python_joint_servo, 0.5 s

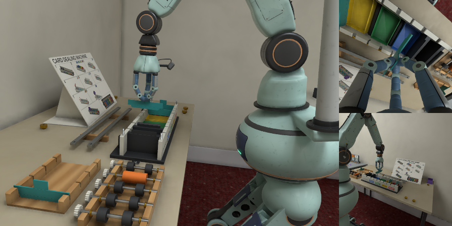R joints 4 18 119 1 35 -94, 402 -27 160, 1 0 -100, 1 100 0, 0, tips 0 -9 146, 5 4 145, -6 4 146. Torso joints 267. Base. Camera 222 853 368, 10 -96 -28, -99 -12 7
arm.servo_j([0.065, 0.308, 2.074, 0.017, 0.604, -1.644])
arm.gripper.move(0.000)
arm.move_thumb(0.000, -0.009, 0.146)
arm.move_index(0.005, 0.004, 0.145)
arm.move_middle(-0.006, 0.004, 0.146)
torso.move(0.267)
base.move(0.000, 0.000, 0.000)

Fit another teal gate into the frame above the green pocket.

arm.servo_j([0.262, 0.343, 2.141, 0.043, 0.502, -1.862])
arm.gripper.move(0.019)
arm.move_thumb(0.000, 0.013, 0.133)
arm.move_index(-0.018, -0.010, 0.127)
arm.move_middle(0.015, -0.013, 0.127)
